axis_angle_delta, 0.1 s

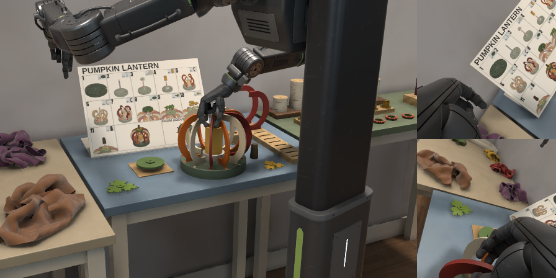R 301 36 966, -13 14 -98, 74 67 0, 16, tips 13 25 104, 20 54 106, 5 54 106, -8 34 52, -18 33 47. L 574 334 1111, 0 0 -100, -82 57 0, 45, tips 13 0 104, 13 -79 105, 6 -37 62, -8 -34 55, -18 -32 50. Base. Camera -823 1020 1472, 71 -61 -35, -65 -76 1

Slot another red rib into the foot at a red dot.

right position: 0.0 0.0 0.0; gripper: 1.7; thumb: 0.0 0.1 0.0; index: 0.0 -0.1 0.0; middle: 0.0 -0.1 0.0; ring: 0.0 -0.2 0.2; little: 0.0 0.0 0.2
left gripper: 4.6; thumb: 0.0 0.0 0.0; index: 0.0 0.0 0.0; middle: 0.0 0.0 0.0; ring: 0.0 0.0 0.0; little: 0.0 0.0 -0.1
